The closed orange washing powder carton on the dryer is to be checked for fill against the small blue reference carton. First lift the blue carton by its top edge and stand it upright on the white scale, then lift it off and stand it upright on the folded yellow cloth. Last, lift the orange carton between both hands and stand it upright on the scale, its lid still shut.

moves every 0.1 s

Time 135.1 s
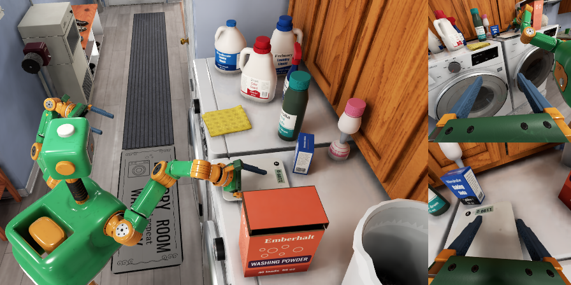C544 R540706413585550515498532405080e457709427 L393715495593522470468509406080e322740484

R495499524500493500500
R495499514
R497499505501498500500
R498499501
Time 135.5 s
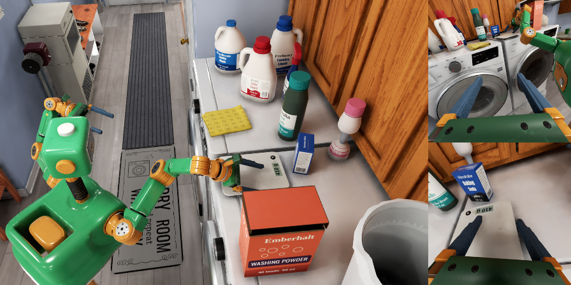C544 R539706418585550519503532405080e456710428 L393715496593522470468509406080e322740484

hold
R498500501
R497500508
R495499517
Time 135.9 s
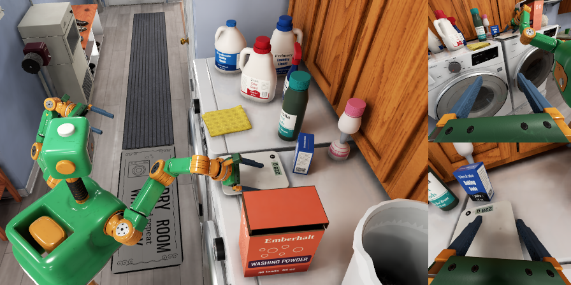C544 R539706420585550519503532405080e455710428 L393715495593522470468509406080e322740484

R493499524
R492499527
R491499528501500500500
R491499527
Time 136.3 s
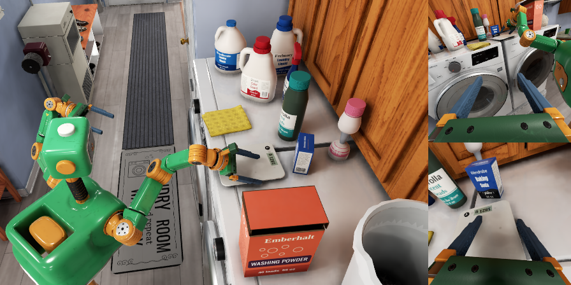C544 R536706430585550519502532405080e452712431 L393715496593522470468509406080e322740484

R492498526e495507505
R492498525e499508504
R493499523501500500500e501508503
R494499520e502507502
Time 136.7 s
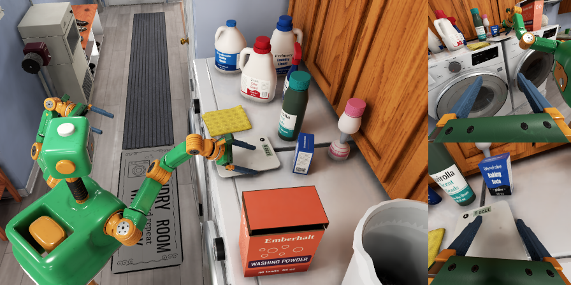C544 R534705440585550518501532405080e451715433 L393715496593522470468509406080e322740484

R496499513
hold
hold
hold
